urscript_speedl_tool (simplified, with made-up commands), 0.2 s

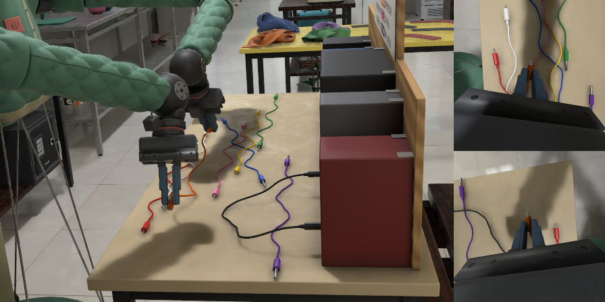R -142 488 1167, -1 87 -49, -100 1 3, 11. L -76 489 1643, 19 87 46, 93 0 -37, 11. Base. Camera 567, -2 32 95, 100 7 0

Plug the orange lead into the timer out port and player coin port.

right: speedl(in_tool([0.018, -0.059, -0.138, 0.36, 0.03, -0.62]), a=5)
right: rq_move(255)
left: speedl(in_tool([-0.002, 0.076, -0.153, -0.32, 0.01, 0.54]), a=5)
left: rq_move(255)
set_base([0.000, 0.000, 0.00])
